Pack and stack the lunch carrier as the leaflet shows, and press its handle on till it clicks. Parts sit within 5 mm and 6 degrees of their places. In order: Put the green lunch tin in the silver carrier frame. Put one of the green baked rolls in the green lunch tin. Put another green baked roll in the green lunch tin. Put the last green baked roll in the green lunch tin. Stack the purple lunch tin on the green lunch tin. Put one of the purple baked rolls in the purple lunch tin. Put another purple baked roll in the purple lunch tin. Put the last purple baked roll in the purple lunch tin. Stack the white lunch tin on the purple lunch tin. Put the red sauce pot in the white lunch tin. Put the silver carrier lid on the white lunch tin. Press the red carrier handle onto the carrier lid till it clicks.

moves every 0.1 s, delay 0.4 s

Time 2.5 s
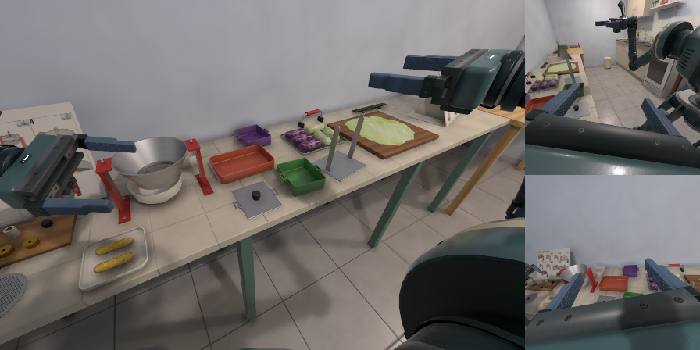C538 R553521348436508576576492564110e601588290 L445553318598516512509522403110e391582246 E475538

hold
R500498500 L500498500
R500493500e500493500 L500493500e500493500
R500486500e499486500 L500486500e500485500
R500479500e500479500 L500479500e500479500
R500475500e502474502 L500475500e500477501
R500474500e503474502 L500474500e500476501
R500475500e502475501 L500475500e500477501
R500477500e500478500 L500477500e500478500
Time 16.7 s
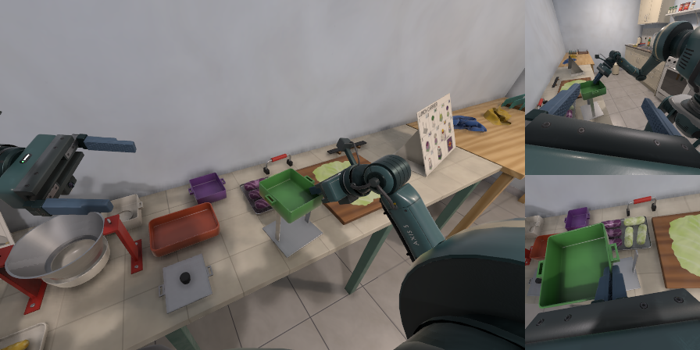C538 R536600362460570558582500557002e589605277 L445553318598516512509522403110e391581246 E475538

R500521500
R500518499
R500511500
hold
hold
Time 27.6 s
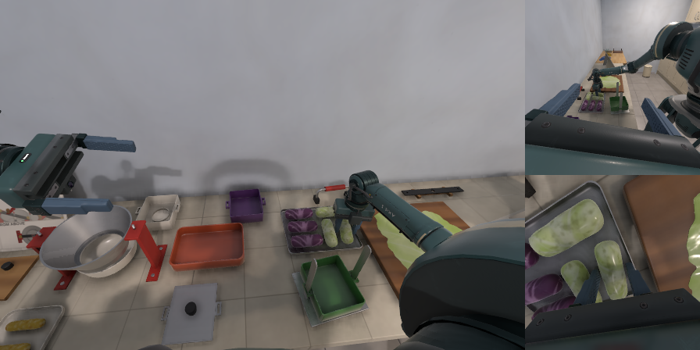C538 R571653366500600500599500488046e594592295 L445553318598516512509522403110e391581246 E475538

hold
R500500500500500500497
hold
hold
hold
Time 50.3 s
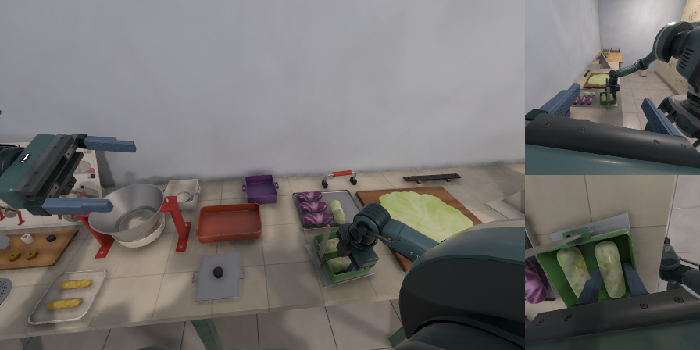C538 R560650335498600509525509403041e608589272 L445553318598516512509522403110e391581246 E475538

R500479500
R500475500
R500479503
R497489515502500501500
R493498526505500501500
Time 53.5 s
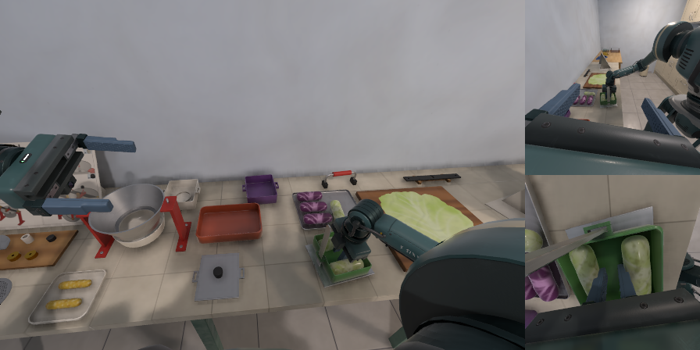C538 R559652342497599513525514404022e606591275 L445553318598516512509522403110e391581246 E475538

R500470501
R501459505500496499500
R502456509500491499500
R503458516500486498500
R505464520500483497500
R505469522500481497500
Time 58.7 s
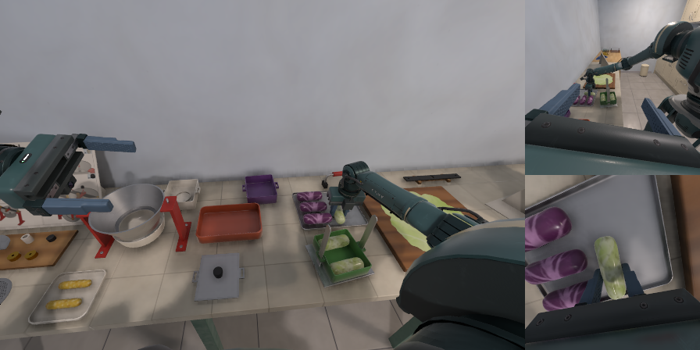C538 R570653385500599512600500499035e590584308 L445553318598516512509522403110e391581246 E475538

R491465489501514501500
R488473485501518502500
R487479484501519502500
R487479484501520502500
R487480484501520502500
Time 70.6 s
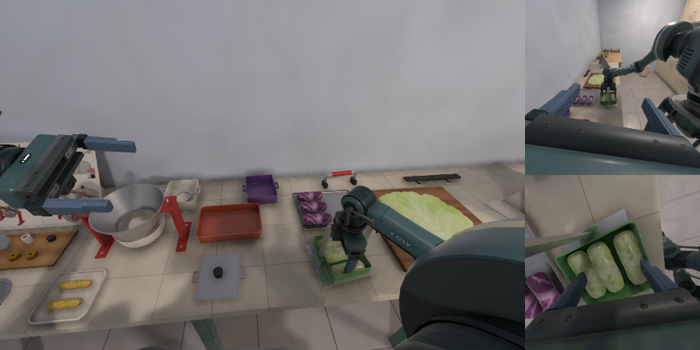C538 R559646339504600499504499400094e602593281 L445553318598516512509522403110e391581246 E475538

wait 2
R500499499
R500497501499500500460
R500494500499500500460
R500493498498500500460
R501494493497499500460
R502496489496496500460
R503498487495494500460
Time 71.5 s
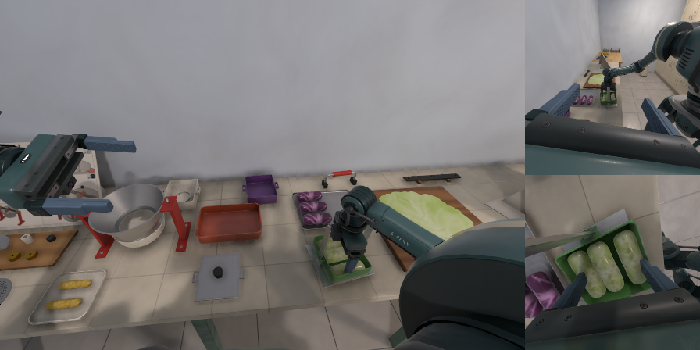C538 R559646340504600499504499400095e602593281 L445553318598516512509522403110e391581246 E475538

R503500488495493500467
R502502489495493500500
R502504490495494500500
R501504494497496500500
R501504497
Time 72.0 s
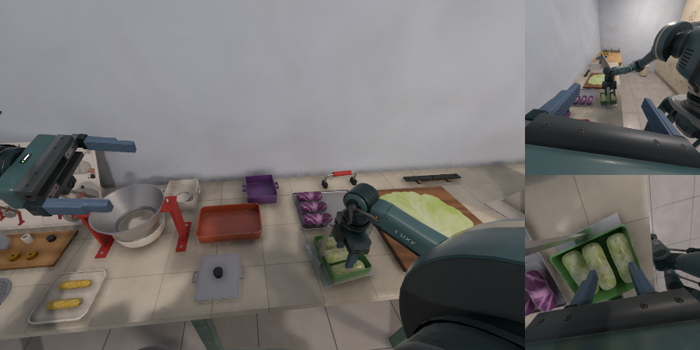C538 R559643336504600494509493401050e604591281 L445553318598516512509522403110e391581246 E475538

R500503499
hold
hold
R500500500
hold
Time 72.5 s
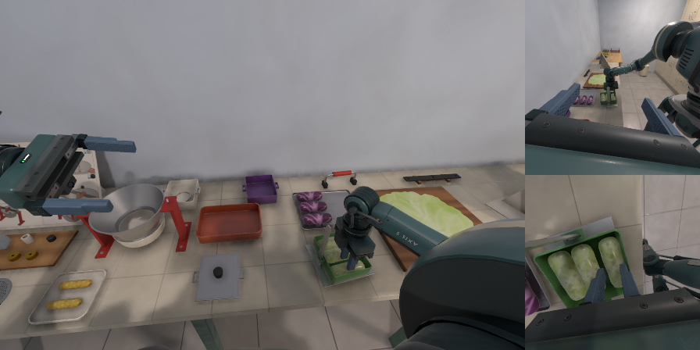C538 R560645332505599488517487402026e605590280 L445553318598516512509522403110e391581246 E475538

R500502499
R500505499
R500506499
R500505500
R500500500
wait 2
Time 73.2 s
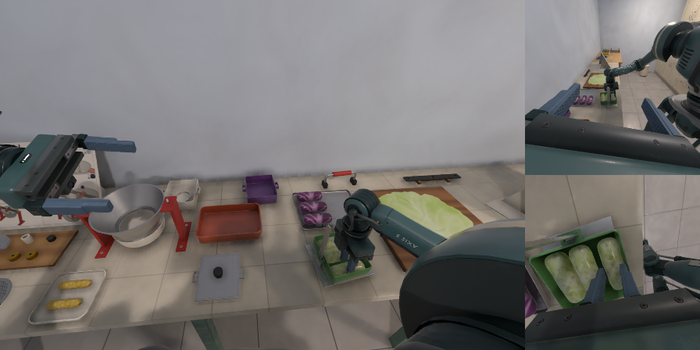C538 R560646331505599488517487402026e605590280 L445553318598516512509522403110e391581246 E475538

hold
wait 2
R501502500499500500500
R501503500
R500504499499500500500
R500504499
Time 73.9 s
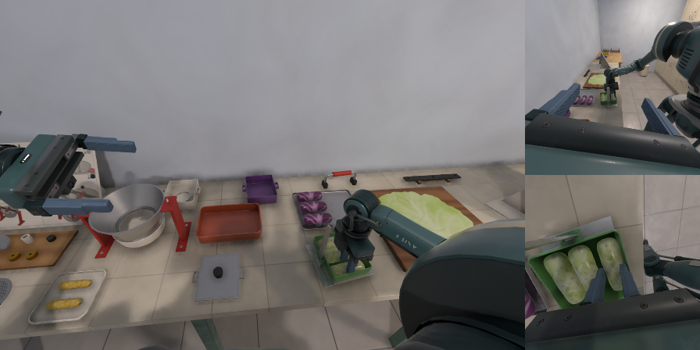C538 R560646331505599488517487402026e605590280 L445553318598516512509522403110e391581246 E475538

hold
hold
hold
R500501500500500500497
hold
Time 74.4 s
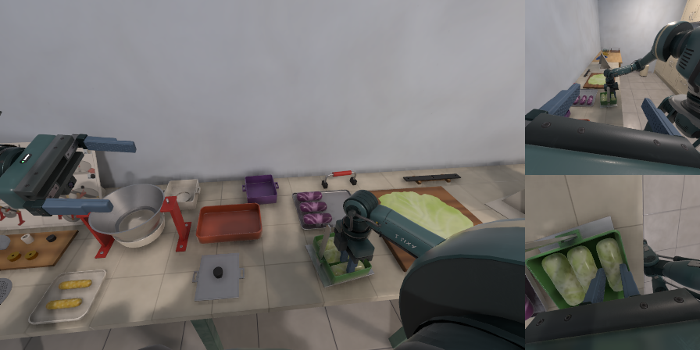C538 R560647331505599487518486403026e605591280 L445553318598516512509522403110e391581246 E475538

R500501500500500500496
hold
R500501500500500500497
hold
R500502500500500500497
hold
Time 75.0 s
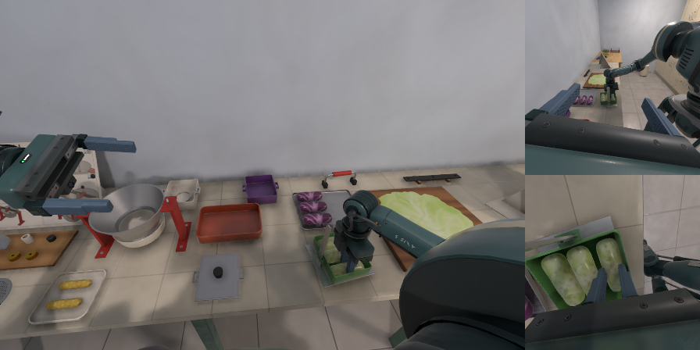C538 R560647331505599487518486403022e605591280 L445553318598516512509522403110e391581246 E475538

R500502500500500500497
hold
R500501500500500500497
hold
hold
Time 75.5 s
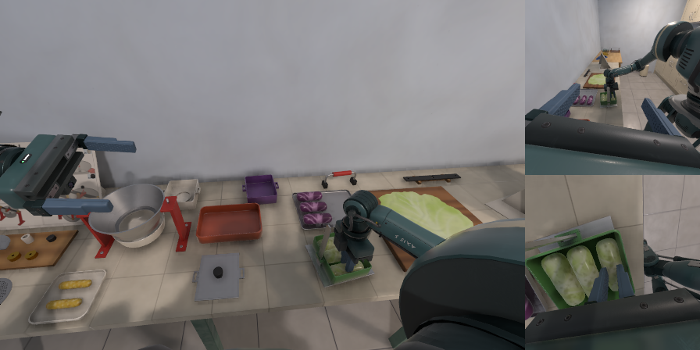C538 R560647331505599487518486403016e605591280 L445553318598516512509522403110e391582246 E475538

hold
hold
R500502500500500500497
hold
R501502500500500499497
hold
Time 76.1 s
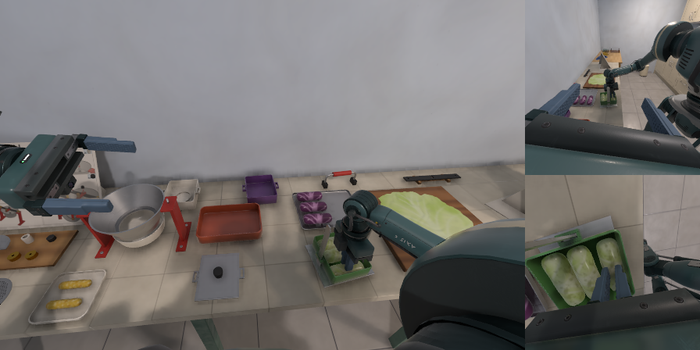C538 R560647331505599487518486403011e604591280 L445553318598516512509522403110e391582246 E475538

hold
hold
hold
R501498499502500501500
R501495499506500501500
R500495499512499502500
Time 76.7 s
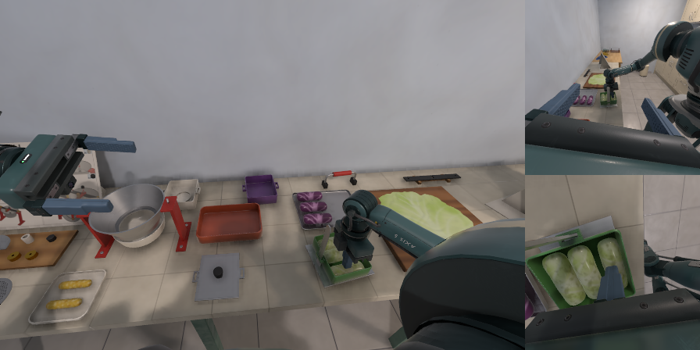C538 R560647332505599487518486403000e604591280 L445553318598516512509522403110e391581246 E475538

R500496499517498503500
R500498498519498504500
R500499498519498504500
R499501498518498504500
R500502498516497504500
R500503499512497503500
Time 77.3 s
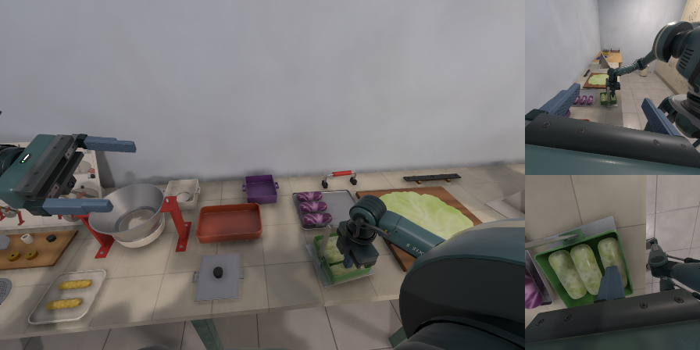C538 R561645331502600506520505402000e610587270 L445553318598516512509522403110e391581246 E475538

R500505499507498502500
hold
R500505500
R501504501
R502503502
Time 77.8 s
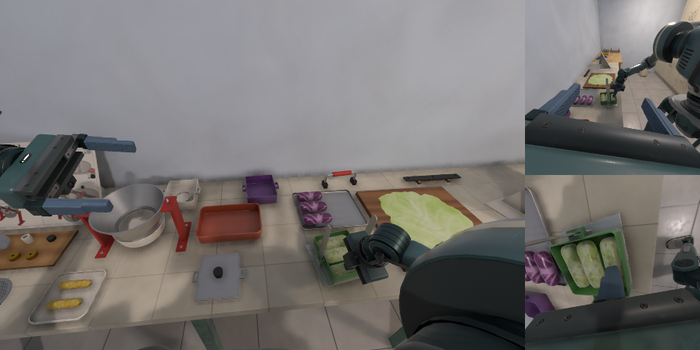C538 R561645330495595531522532408000e612586257 L445553318598516512509522403110e391581246 E475538

R503502503
R503502504
R503502503
R502502502
R502502501
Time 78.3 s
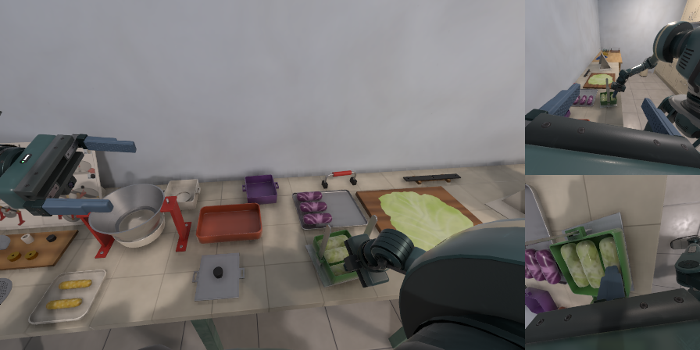C538 R561647330494594534523534409000e612586255 L445553318598516512509522403110e391582246 E475538

hold
R501501501
hold
hold
R499502500
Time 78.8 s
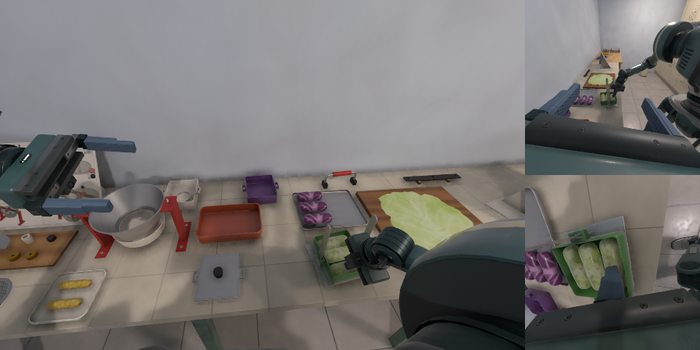C538 R562647331494594534523534409000e613586255 L445553318598516512509522403110e391582246 E475538

hold
R498502500
R497501499
R498499499
R499496499499500500500
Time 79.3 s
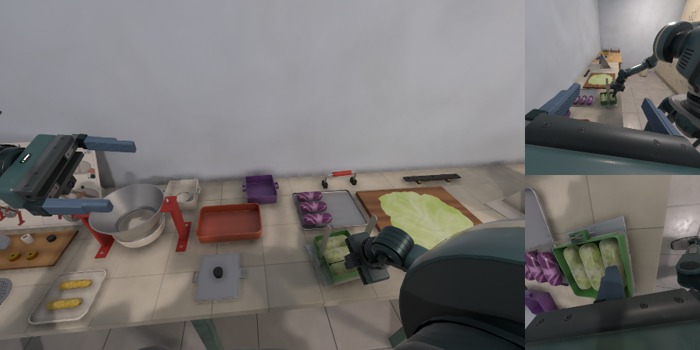C538 R562647332494594534523534409000e612586256 L445553318598516512509522403110e391581246 E475538

R500488500495502498500
R499479501489503497500
R499473504485504497500
R500474505485504497500
R500483503490503497500
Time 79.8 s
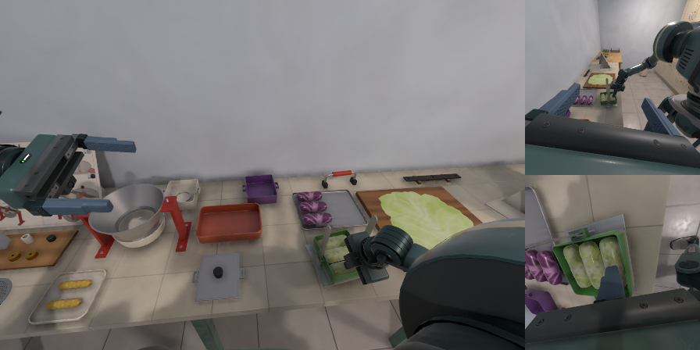C538 R561645331495595531522531408000e612586258 L445553318598516512509522403110e391581246 E475538

hold
R500499500
hold
R501498501
R503489507501496499500
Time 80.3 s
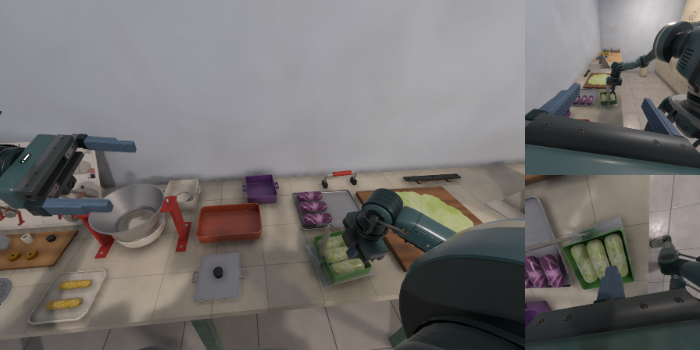C538 R561635332501599512518512402000e612585271 L445553318598516512509522403110e391581246 E475538

R506478514502492498500
R510471523504488496500
R512470530505484495500e508475522
R508473534505482494500
R501480535505482494500
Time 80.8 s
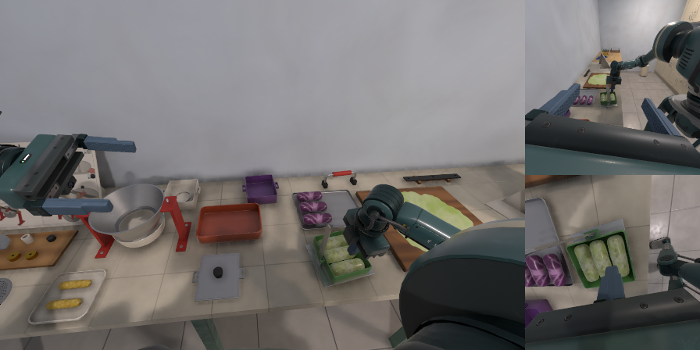C538 R561631334502599513521513403000e612584273 L445553318598516512509522403110e391581246 E475538

R493489535506482494500
R487496534506482494500
R480503534506482495500
R476507535506482495530
R472511534506482495500
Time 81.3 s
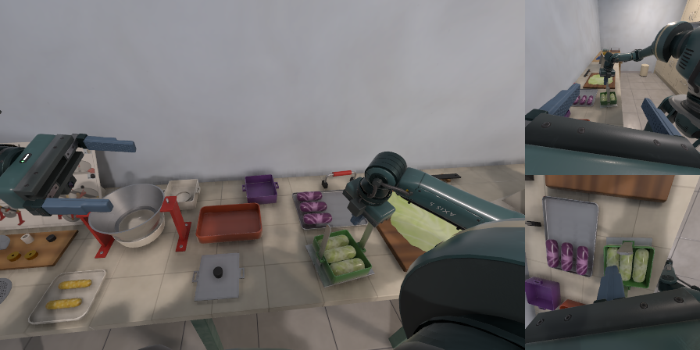C538 R565618350506597522550517415000e615572284 L445553318598516512509522403110e391581246 E475538

R470512534506482494500
R470512533506482494500
R470512533506482494500
R470512533506482495500
R470512532506482495500
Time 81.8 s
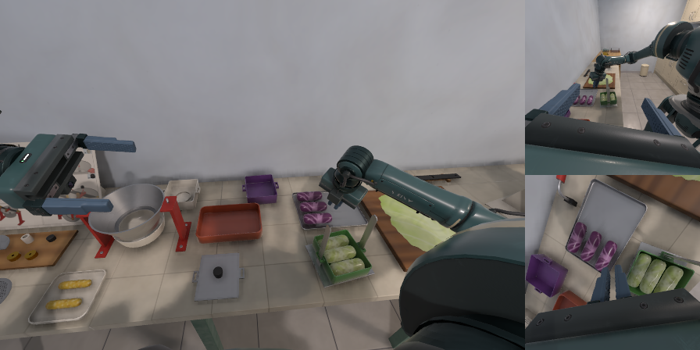C538 R551622370506593535578517440019e603578300 L445553318598516512509522403110e391581246 E475538

R470512532506482495500
R469513533506482495500
R469513533506482495500
R469513533507481495500
R469512533506482495500
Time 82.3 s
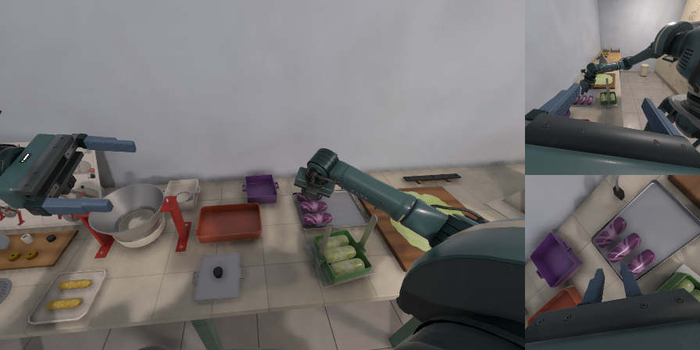C538 R538627385503589545594513467030e591584307 L445553318598516512509522403110e391581246 E475538

R470512532506483495500
R473511527505485496500
R480509519504489497500
R489505510
R496502503501498500500
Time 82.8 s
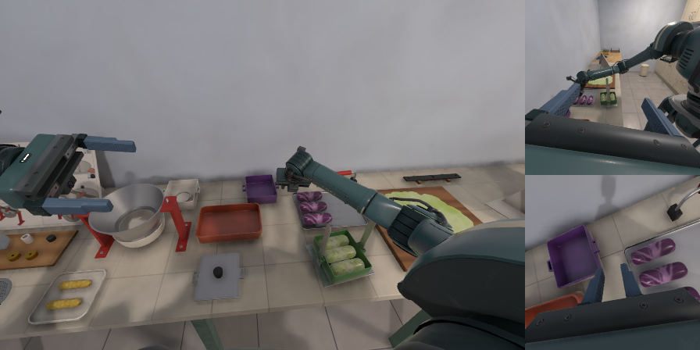C538 R522633403496584554600505500030e575586315 L445553318598516512509522403110e391581246 E475538

hold
R501501499500500500500
hold
R500500500
R498505499
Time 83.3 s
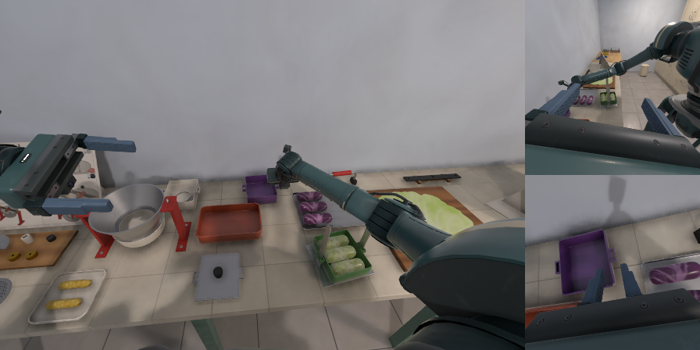C538 R515636410492582557599500514030e565585319 L445553318598516512509522403110e391581246 E475538

R495515498
R494523499
R495525503
R498523506
R499520506
R499514504
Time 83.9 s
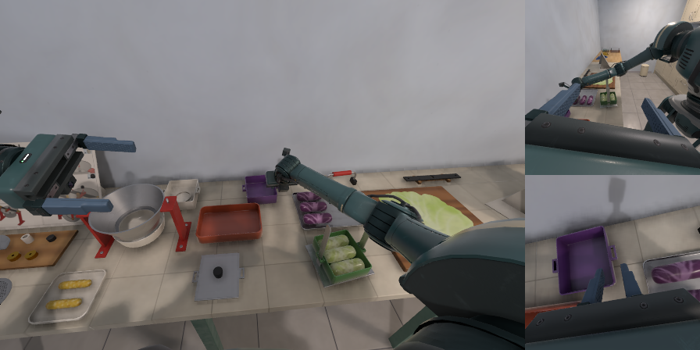C538 R513642409492582557599500514030e563587319 L445553318598516512509522403110e391581246 E475538

R500507502
hold
hold
R500500500500500500470
hold
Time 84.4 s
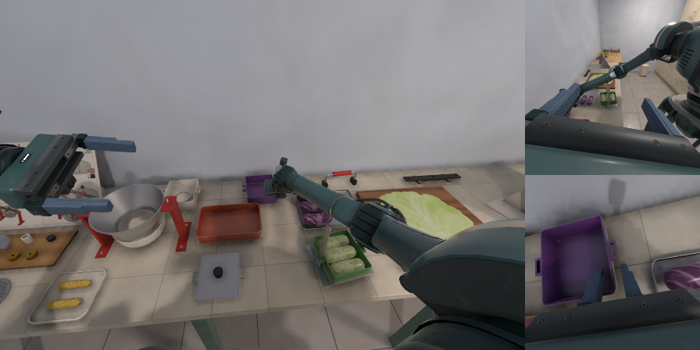C538 R513650411492582557599500514030e557588319 L445553318598516512509522403110e391581246 E475538

hold
hold
hold
hold
hold
hold
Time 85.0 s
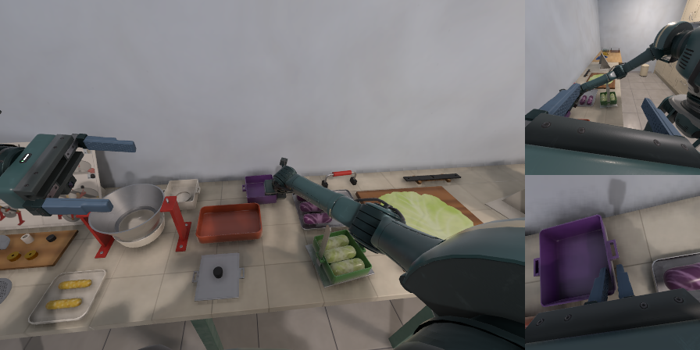C538 R513651411492582557599500514011e557588319 L445553318598516512509522403110e391581246 E475538

R500487500
R499474498
R495462493
R492459486501498501500
R493456481501495501500
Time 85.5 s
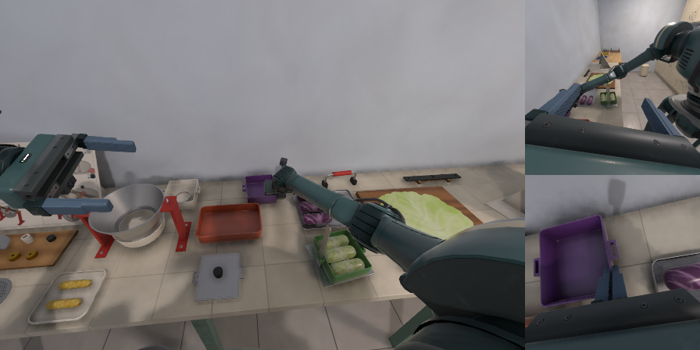C538 R513649411493582556599500514002e558587319 L445553318598516512509522403110e391581246 E475538

R497454479501493501500
R499452479502492502500
R499451479502491502500
R500451479502490502500
R500453481503491502500
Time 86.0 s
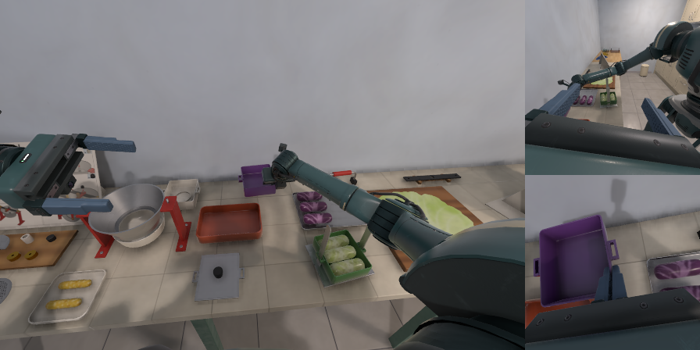C538 R510628404489582557598500519002e569584319 L445553318598516512509522403110e391581246 E475538

R500462484502493501500
R500472488501495501500
R500484494501497501500
hold
hold
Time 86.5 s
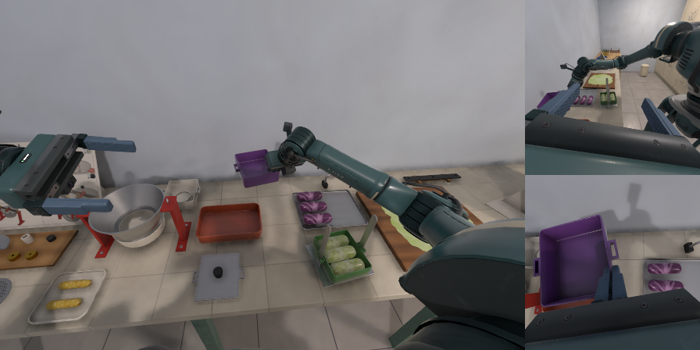C538 R510607395479579557594501533002e580579318 L445553318598516512509522403110e391581246 E475538

R499500500500500501500
hold
B500500496
R500499500 B501500489
B501501481
B502501474
B502501466
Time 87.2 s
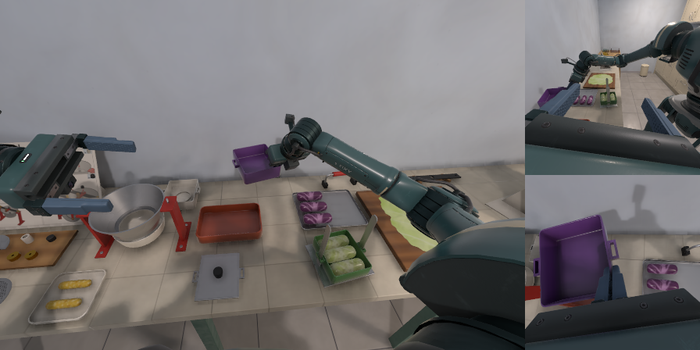C538 R510601393476579557593501537002e583576318 L445553318598516512509522403110e391581246 E475538

B503501458
B504501451
B504501445
B504501439
B505502434
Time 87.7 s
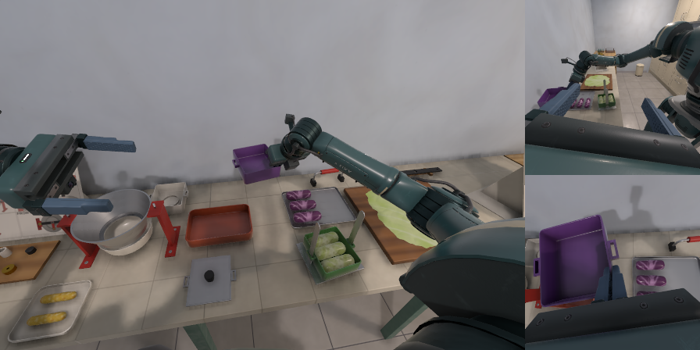C538 R511601393476579557593501537002e584576317 L445553318598516512509522403110e391581248 E475538

B505502429
B505502424
B506501420
B506502417
B506502415
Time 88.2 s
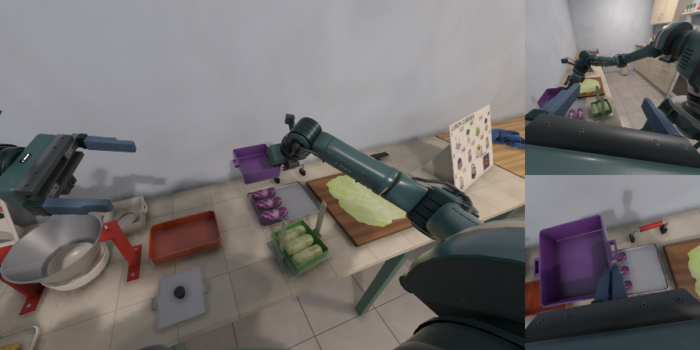C538 R511601393476579557593501537002e582576318 L445553318598516512509522403110e391581246 E475538

B506502413
B506502413
B506502413
B506502413
B507502415
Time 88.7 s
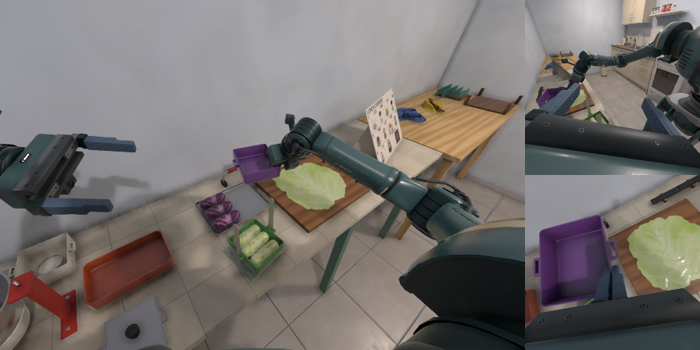C538 R511601393476579557593501537002e586576316 L445553318598516512509522403110e391581250 E475538

B506502417
B506502420
B505501423
B505501427
B505501432
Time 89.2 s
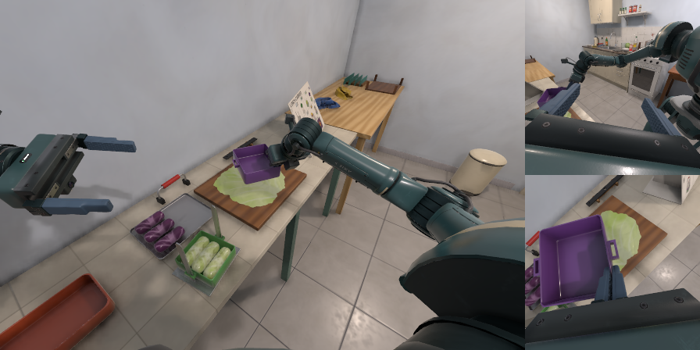C538 R511601393476579557593501537002e583576318 L445553318598516512509522403110e391581246 E475538

B505502437
B504502443
B503501449
B503501456
B503501464
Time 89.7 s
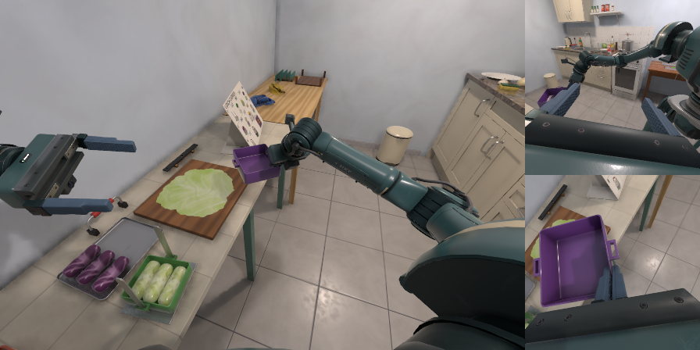C538 R511601393476579557593501537002e584576316 L445553318598516512509522403110e391581249 E475538

B502501471
B501501479
B501500487
hold
hold
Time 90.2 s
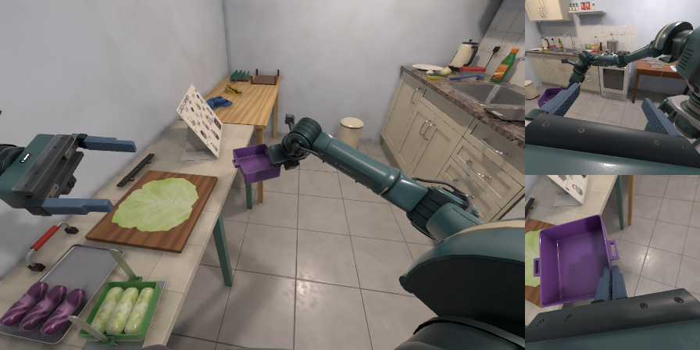C538 R511601393476579557593501537002e583576317 L445553318598516512509522403110e391581247 E475538

hold
hold
hold
hold
R490498489500496500500 L502502498498496501500
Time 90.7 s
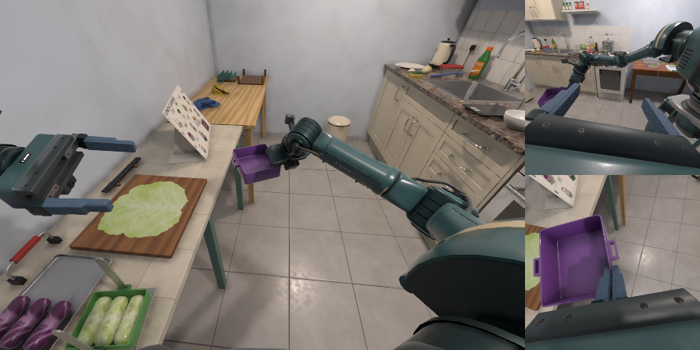C538 R511601392476579557593501537002e583576318 L445553318598516512509522403110e391581246 E475538

R479495477500491500500 L503505497496491502500
R468493466500487500500 L504507495494486502500
R463493461500484500500 L504508495493483502500
R460493458500483500500 L503509495492482503500
R460492457500483500500 L500509495492482503500
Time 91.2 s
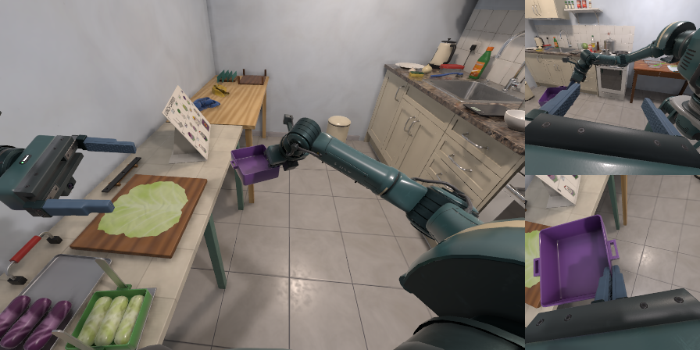C538 R506600388473579555591501542002e582576318 L445554317597518518514519403110e389582243 E475538

R461492457500483500500 L495510495493483503500
R461492457500483500500 L490511495493483503500
R461494457499483500500 L484511496492483503500
R460495457499483500500 L480511496492482503500
R460497457500483500500 L475512497492482504500
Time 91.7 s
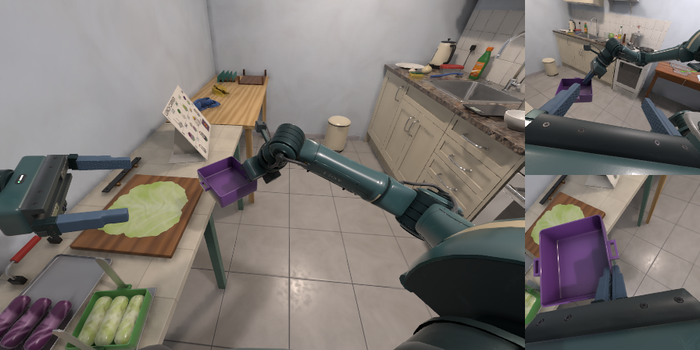C538 R489597369461579547577500564002e578578319 L446558315588525541540509409110e385584232 E475538

R461499457500483500500 L471512497492483504500
R462500457499483500500 L468512497492483503500
R462501457499483500500 L468513496492483503500
R461503457499483500500 L468512496493482503500
R461505457500483500500 L467512496493482503500
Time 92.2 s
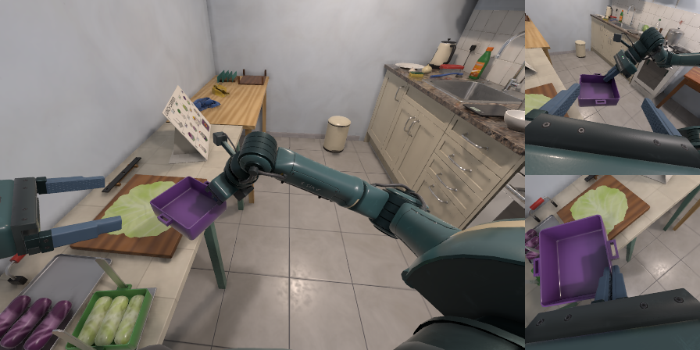C538 R468595347450580533553499585002e566580322 L436564313569537562567501425110e378579217 E475538

R462505457500483500500 L467512496492483503500
R463506457499483500500 L467512496492483503500
R463505457499483500500 L468512496492482503500
R464505458499484500500 L468513495492482504500
R470503466500487500500 L467513494492482504500
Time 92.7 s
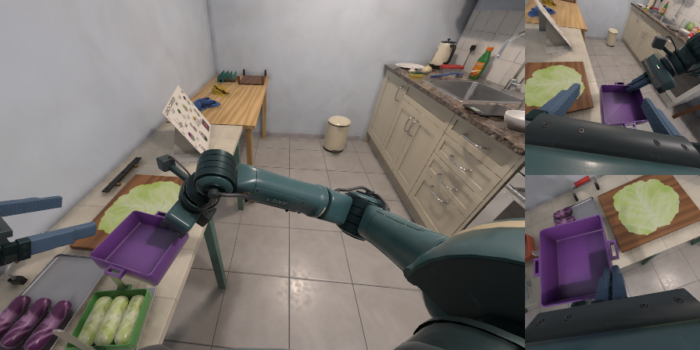C538 R446597322443581514522499598002e546583323 L417571311543551575588496453110e374570203 E475538

R479502475499490500500 L466512494492482503500
R489501487499494501500 L467512494492483503500
L468512494493483503500
L473510495494486503500
L480507496495490502500
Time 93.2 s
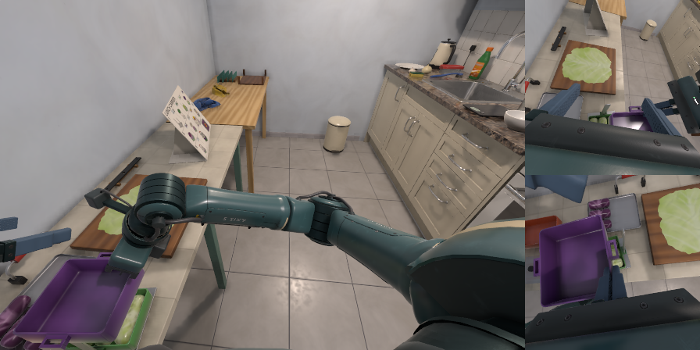C538 R430599303443582499496499600002e529583320 L400577308515563576599496484110e372564198 E475538

L489503498497495501500
hold
hold
hold
R500499500499500500500
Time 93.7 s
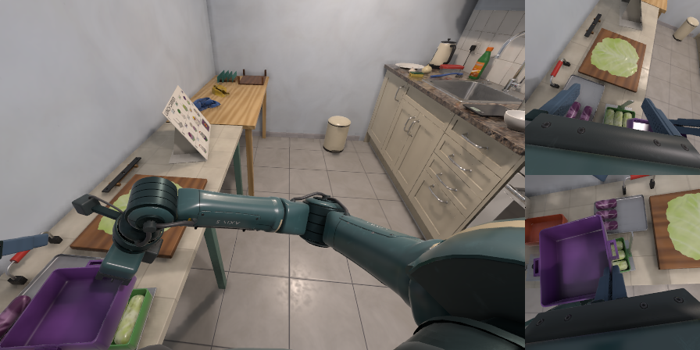C538 R429600302442581497494499600002e529583319 L388581306497571571600500505110e372563197 E475538

R499499501
R490500509
R479501519
R471503527500499500500
R470506528
R479514520
R490521509
